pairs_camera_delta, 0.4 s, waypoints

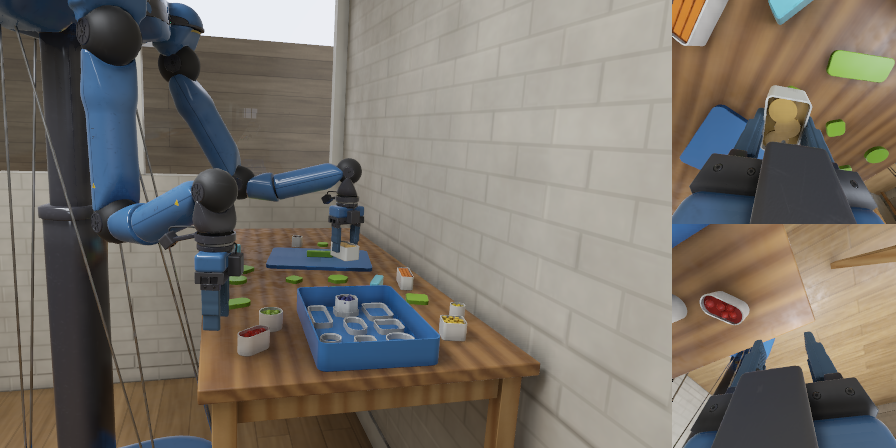R -212 163 880, -3 98 18, 0 18 -98, 56. L 26 68 1469, -5 98 19, -84 6 -54, 51. Base. Camera 434, 4 -98 -18

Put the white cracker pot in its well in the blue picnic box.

R: position x=-1 y=-1 z=+0 rotation rx=-0.1 ry=+0.0 rz=-0.1 | L: position x=-1 y=-1 z=+0 rotation rx=+0.0 ry=+0.0 rz=-0.1 grip=-10 | base forward=+29 left=-37 turn_left=-12.0
